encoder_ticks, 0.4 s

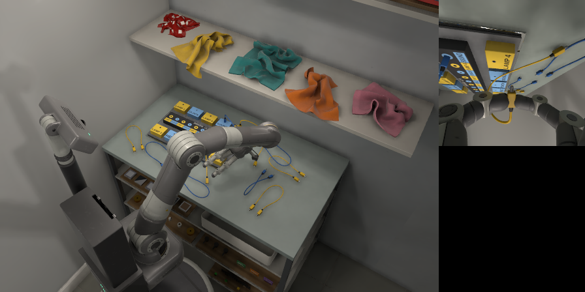R joints 7 24 -1 94 4 111 104, 538 110 120, -28 68 -67, -93 -37 1, 6, tips 0 -16 157, 30 126 156, 0 13 159, -30 126 155. Torso joints 533. Base. Camera -233 -691 1381, 46 48 -74, 73 -69 0
2128,2324,2033,3112,2089,3315,3231,6,0,-16,157,30,126,156,0,13,159,-30,126,155,533,0,0,2048

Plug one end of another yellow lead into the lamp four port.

2122,2421,2054,3104,2196,3289,3201,0,0,-4,150,30,126,155,0,-8,147,-30,126,155,533,0,0,2048
